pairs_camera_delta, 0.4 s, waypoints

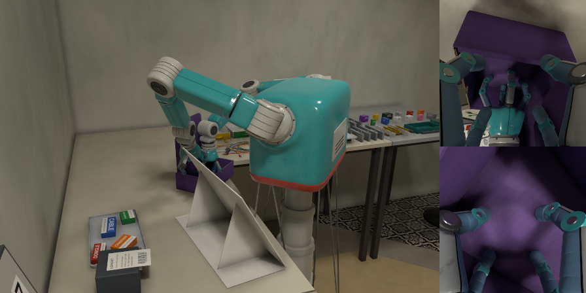R -48 126 1726, 1 94 33, -50 29 -81, 64, tips 0 -39 123, 40 0 123, 0 39 123, -39 0 123. L -102 81 1567, 13 68 73, -84 46 -28, 79, tips 0 46 123, 46 0 123, 0 -46 123, -44 0 123. Base. Camera 1538, -1 -94 -34

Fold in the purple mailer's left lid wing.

R: position x=+1 y=+11 z=+5 rotation rx=+0.3 ry=+0.1 rz=-0.4 grip=+6 thumb thumb_x=+0 thumb_y=-1 thumb_z=+0 index index_x=+0 index_y=+0 index_z=+1 middle middle_x=+0 middle_y=+5 middle_z=+1 ring ring_x=-5 ring_y=+0 ring_z=+1 | L: position x=-14 y=-9 z=+42 rotation rx=-2.0 ry=-14.4 rz=-5.2 grip=+1 thumb thumb_x=+0 thumb_y=+1 thumb_z=+0 index index_x=+0 index_y=+0 index_z=+0 middle middle_x=+0 middle_y=-1 middle_z=+0 ring ring_x=-3 ring_y=+0 ring_z=+0 | base forward=+0 left=+0 turn_left=+0.0
